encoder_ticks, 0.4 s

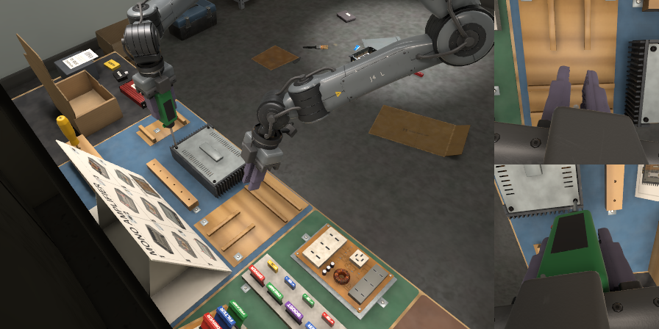R joints -14 1 -14 106 -40 -92 -40, 308 -109 198, 0 2 -100, 100 7 0, 46. L joints -19 39 -38 108 -4 -52 45, 277 208 133, 34 -7 -94, -20 -98 0, 17. Torso joints 767. Base. Camera 645 677 868, -40 -53 -75, -74 66 -7
1887,2059,1889,3253,1590,1001,1595,46,1828,2494,1616,3275,2006,1459,2555,17,767,0,0,2048

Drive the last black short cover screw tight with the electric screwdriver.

1885,2039,1907,3259,1568,981,1556,37,1828,2494,1616,3275,2006,1459,2555,17,767,0,0,2048
